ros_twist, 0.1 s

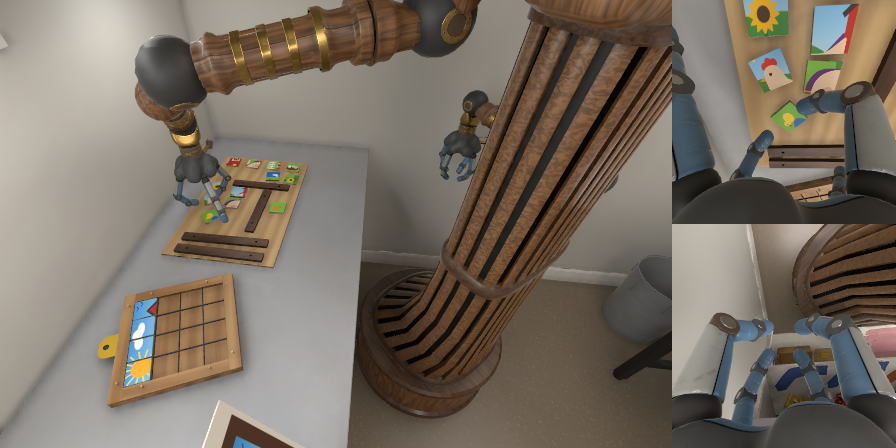R 266 -241 23, 0 0 -100, 1 100 0, 50, tips 0 -35 178, 35 0 179, 0 35 179, -35 0 179. L 573 628 63, -1 0 -100, 7 -100 0, 53, tips 0 36 166, 146 0 157, 0 -36 166, -146 0 157. Base. Camera -362 755 785, 59 -41 -70, -56 -83 2

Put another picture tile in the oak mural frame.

right_twist: {linear: {x: 0.000, y: 0.000, z: 0.000}, angular: {x: 0.00, y: 0.00, z: 0.00}}
right_gripper: {position: 0.049}
right_thumb: {thumb_x: 0.000, thumb_y: 0.000, thumb_z: 0.000}
right_index: {index_x: 0.000, index_y: 0.000, index_z: 0.000}
right_middle: {middle_x: 0.000, middle_y: 0.000, middle_z: 0.000}
right_ring: {ring_x: 0.000, ring_y: 0.000, ring_z: 0.000}
left_twist: {linear: {x: 0.260, y: -0.152, z: -0.047}, angular: {x: 0.00, y: -0.02, z: -1.59}}
left_gripper: {position: 0.052}
left_thumb: {thumb_x: 0.000, thumb_y: 0.000, thumb_z: 0.000}
left_index: {index_x: 0.000, index_y: 0.000, index_z: 0.000}
left_middle: {middle_x: 0.000, middle_y: 0.000, middle_z: 0.000}
left_ring: {ring_x: 0.000, ring_y: 0.000, ring_z: 0.000}
cmd_vel: {linear: {x: 0.000, y: 0.000}, angular: {z: 0.00}}
